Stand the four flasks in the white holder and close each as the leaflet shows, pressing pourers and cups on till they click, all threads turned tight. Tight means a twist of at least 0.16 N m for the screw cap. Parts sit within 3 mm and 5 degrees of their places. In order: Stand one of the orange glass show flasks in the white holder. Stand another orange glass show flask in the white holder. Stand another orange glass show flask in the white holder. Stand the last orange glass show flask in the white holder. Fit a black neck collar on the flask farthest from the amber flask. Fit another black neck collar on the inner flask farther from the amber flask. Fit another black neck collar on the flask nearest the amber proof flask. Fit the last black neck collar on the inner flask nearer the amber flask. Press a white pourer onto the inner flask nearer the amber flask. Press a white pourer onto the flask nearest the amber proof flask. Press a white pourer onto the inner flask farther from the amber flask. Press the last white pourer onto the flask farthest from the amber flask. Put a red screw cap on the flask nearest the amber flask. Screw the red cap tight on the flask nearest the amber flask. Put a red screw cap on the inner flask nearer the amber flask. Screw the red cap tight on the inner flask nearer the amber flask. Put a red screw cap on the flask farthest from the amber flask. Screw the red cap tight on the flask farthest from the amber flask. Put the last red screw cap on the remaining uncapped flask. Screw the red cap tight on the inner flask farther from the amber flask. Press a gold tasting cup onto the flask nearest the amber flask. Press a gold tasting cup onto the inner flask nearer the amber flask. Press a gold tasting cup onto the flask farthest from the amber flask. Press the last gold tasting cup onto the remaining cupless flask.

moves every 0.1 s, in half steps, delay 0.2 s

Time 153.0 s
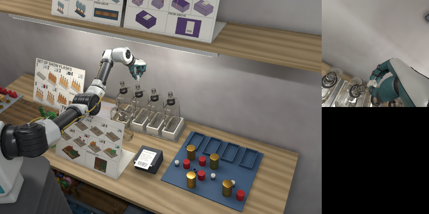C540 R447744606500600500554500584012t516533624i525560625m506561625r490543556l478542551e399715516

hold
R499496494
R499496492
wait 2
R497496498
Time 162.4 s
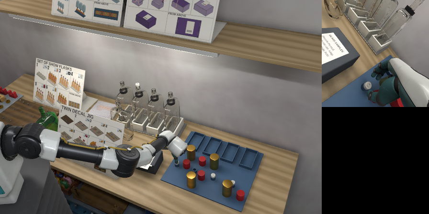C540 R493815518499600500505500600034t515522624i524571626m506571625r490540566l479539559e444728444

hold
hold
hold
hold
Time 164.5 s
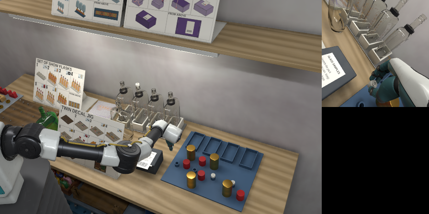C540 R484801533500600500495500600013t515532624i524559626m506560625r490540560l479540554e446723447

R437440585500490500500
R435440584500492500500r500501498l500501498
R435442581500494500500
R433442580
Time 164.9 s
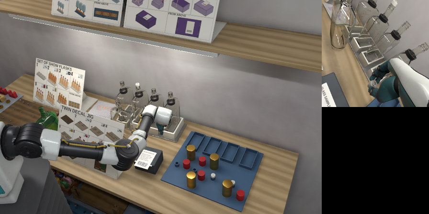C540 R472789551500600500488500599013t515532624i524559626m505560625r490541558l479541552e441730456

R433442580r499501499l500500499
R433440580
R432442579501502498500
R432442576501504498500r500502499
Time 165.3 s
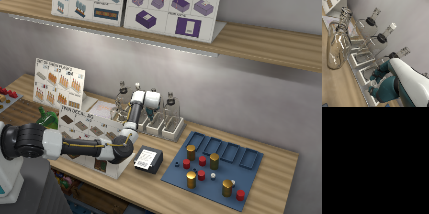C540 R461779565500600500486500599013t515532624i524559626m505560625r490541557l478542551e435736466

R432442576500506500500
R433440577500510500500
R433440577501512498500
R436440577501514498500
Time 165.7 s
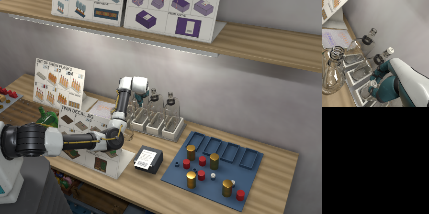C540 R448768581500600500489500599013t515532624i524559626m505560625r490543556l478541551e423739484

R439438579500516500500
R444438583500518500500t502522492i498487495m500490496
R447438586498520499500t502521493
R449440582498522499500t502523491i498486494m500489495
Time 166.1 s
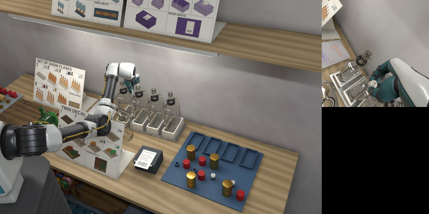C540 R435757597499600500500500600013t515532624i524559626m505560625r490543556l478541551e408734501

R453444575501522498500t503526490i497485494m500488494
R465458554501516498500t503528489m500487494
R479472529502510497500
R490484512
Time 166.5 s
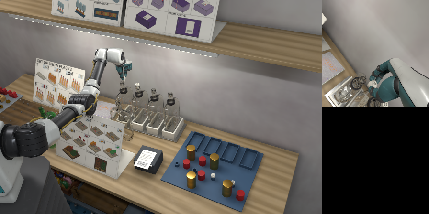C540 R426746614499600499514501599012t515532624i525558625m506560625r490543556l478541551e394716517

R495492503503504500500t503525490i497487495m499489494
Rt503520493i497489496m499491496
R495496496
R495496496
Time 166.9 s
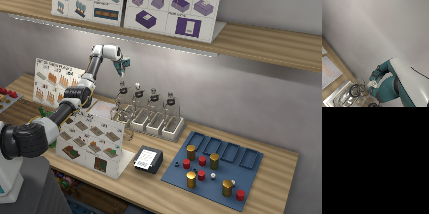C540 R424744617500600500518500598012t515532624i524558626m506560625r490543556l478541551e390708520

hold
hold
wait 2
R501496493
hold
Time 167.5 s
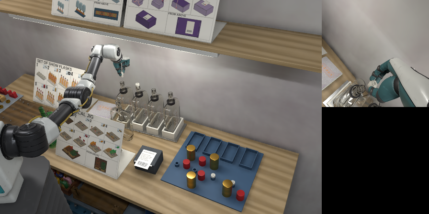C540 R424744617500600500518500598013t515532624i524559626m506560625r490543556l478541551e390708520

hold
R497496495
hold
hold
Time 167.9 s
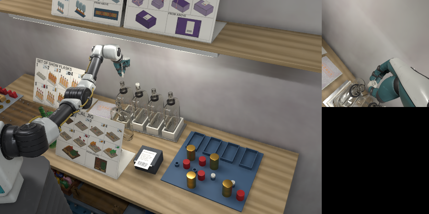C540 R424744617500600500518500598013t515532624i524559626m506560625r490543556l478541551e391709520

R491506493
R485518490
R486528492
R491526495
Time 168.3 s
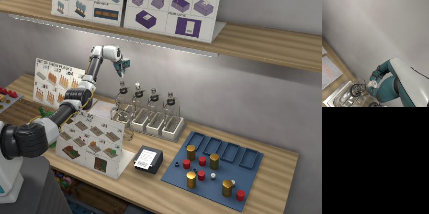C540 R423746616500600500518500598013t515532624i524559626m506560625r490543556l478541551e390712519

R495522496
R498518496
R498516496
R498514496
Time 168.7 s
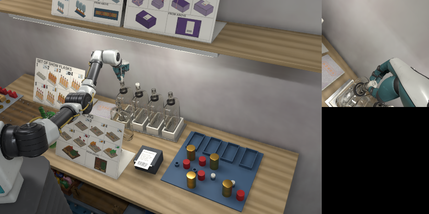C540 R422751616500600500518500598013t515532624i524559626m506560625r490543556l478541551e390715519

hold
hold
hold
R498496496
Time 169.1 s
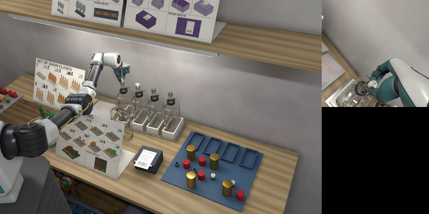C540 R422754616500600500518500598013t515532624i524559626m506560625r490543556l478541551e390716518

hold
R498502496
R498512496
R497522495
R495524496
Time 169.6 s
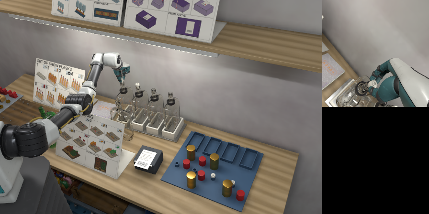C540 R422754616500600500518500598013t515532624i524559626m506560625r490543556l478541551e390716518

R497528495t502521493
R498536496t503524491i498487495m500489495
R498538496t503526490i497485495m500488495
R498538496t503528489i497485494m500488495
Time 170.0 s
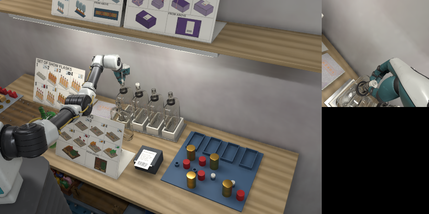C540 R422756616500600502518498598012t515532624i524559626m506560625r490543556l478541551e390717518

R498530496
R497518495
R497510495
hold
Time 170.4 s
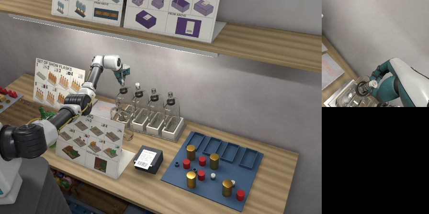C540 R423756616500600502518498598012t515532624i524558626m506560625r490543556l478541551e390716518

hold
hold
R497500495
R497490495
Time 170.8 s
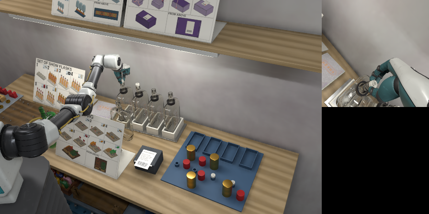C540 R423756616500600501518499598012t515532624i524558626m507560625r490543556l478541551e390717518

R497488497
hold
R497490495
hold
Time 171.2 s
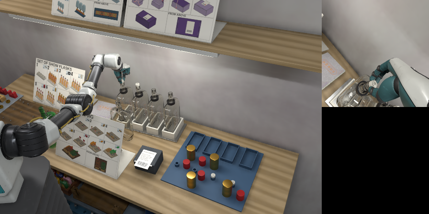C540 R423756616500600500518500598012t515532624i524558626m507560625r490543556l478541551e390717518

hold
R497494498t503525490i497487495m499488494
R497496498t501512497i499494498m499494498
Rt500499500i500501500m500501500
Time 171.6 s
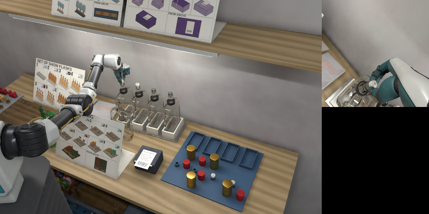C540 R422756616500600500518500598012t515532624i524558626m507560625r490543556l478541551e390717518

R497496495t500497500i500503500m500503500
Rt500496500i500504500m501505500
Rt500491500i500512500m500510500r500499502l501499502
Rt500493500m500509500r500498506l501498505
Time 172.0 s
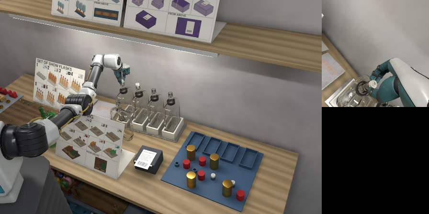C540 R422756616500600500518500598017t515529624i524561626m506563625r490543556l478541551e390717518

Rt500496500i499507500m500505500r500498504l500499504
Rr500497504l500499502
R498488496m500499500r500498504l500500502
R498470496
